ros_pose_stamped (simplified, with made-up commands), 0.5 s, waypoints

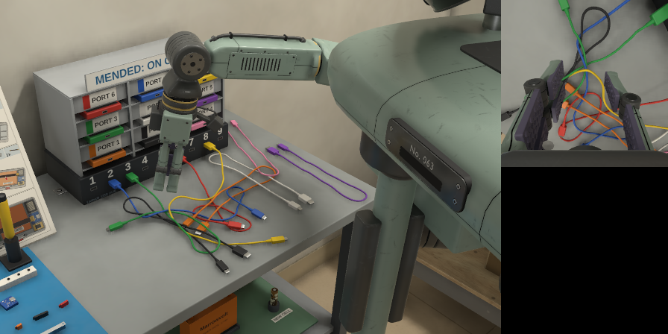R 609 294 102, 5 19 -98, 97 -25 0, 46. Base. Camera -392 490 737, 80 -29 -52, -33 -94 2
pose: {position: {x: 0.6088, y: 0.2941, z: 0.1020}, orientation: {x: -0.787, y: -0.609, z: -0.077, w: 0.058}}
gripper: {position: 0.0460}
base: {forward: 0.0000, left: 0.0000, turn_left: 0.000}

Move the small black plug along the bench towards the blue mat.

pose: {position: {x: 0.5519, y: 0.2742, z: 0.1031}, orientation: {x: -0.465, y: -0.881, z: -0.040, w: 0.080}}
base: {forward: 0.0002, left: 0.0001, turn_left: 0.000}
